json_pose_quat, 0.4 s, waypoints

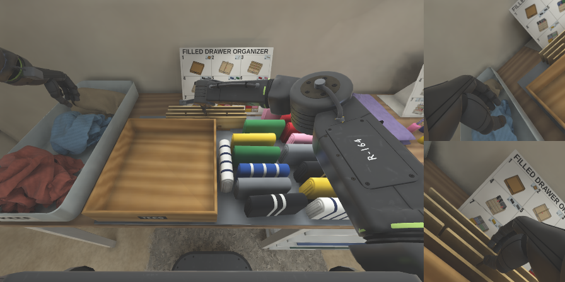R 673 33 108, 16 0 -99, 99 0 16, 13, tips 12 27 105, 18 52 105, 3 52 105, -10 52 102, -23 54 92. L 522 417 260, 0 0 -100, -100 1 0, 18, tips 13 -24 104, 18 -54 105, 3 -55 105, -10 -55 102, -23 -57 92. Base. Head 0 50. Camera 131 2 549, 64 0 -77, 0 -100 0
{"right": {"position": [0.673, 0.033, 0.108], "rotation": [0.057, 0.706, 0.704, 0.056], "gripper": 0.013, "thumb": [0.012, 0.027, 0.105], "index": [0.018, 0.052, 0.105], "middle": [0.003, 0.052, 0.105], "ring": [-0.010, 0.052, 0.102], "little": [-0.023, 0.054, 0.092]}, "left": {"position": [0.522, 0.417, 0.260], "rotation": [0.002, 0.705, -0.709, -0.001], "gripper": 0.018, "thumb": [0.013, -0.024, 0.104], "index": [0.018, -0.054, 0.105], "middle": [0.003, -0.055, 0.105], "ring": [-0.010, -0.055, 0.102], "little": [-0.023, -0.057, 0.092]}, "base": [0.000, 0.000, 0.000], "head": [0.001, 0.879]}

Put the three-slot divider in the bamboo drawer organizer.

{"right": {"position": [0.670, 0.033, 0.084], "rotation": [0.058, 0.705, 0.704, 0.057], "gripper": 0.012, "thumb": [0.012, 0.027, 0.104], "index": [0.018, 0.051, 0.105], "ring": [-0.011, 0.052, 0.102]}, "left": {"thumb": [0.012, -0.024, 0.105], "index": [0.018, -0.055, 0.105], "middle": [0.003, -0.055, 0.106]}}
